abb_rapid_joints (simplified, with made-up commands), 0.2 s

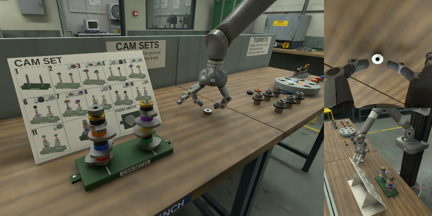R joints 34 38 25 105 -35 48 -37, 586 -130 35, 1 0 -100, 88 47 1, 45, tips 0 -35 158, 30 125 157, 0 33 160, -30 125 157. Torso joints 769. Camera 206 516 362, 65 -63 -43, -68 -73 3
MoveAbsJ [33.6,37.9,24.8,104.7,-34.8,48.4,-37.3], v10, fine, tool0;
g_MoveTo 44.8;
Set_thumb [0.0,-35.2,157.7];
Set_index [30.3,124.6,156.7];
Set_middle [0.0,32.9,159.8];
Set_ring [-30.3,124.6,156.9];
Set_torso [768.9];

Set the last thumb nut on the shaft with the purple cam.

MoveAbsJ [32.9,39.6,23.9,104.9,-35.1,46.2,-36.0], v100, fine, tool0;
g_MoveTo 45.1;
Set_thumb [0.0,-35.1,157.8];
Set_index [30.3,124.4,157.0];
Set_middle [0.0,32.8,159.6];
Set_ring [-30.3,124.6,156.8];
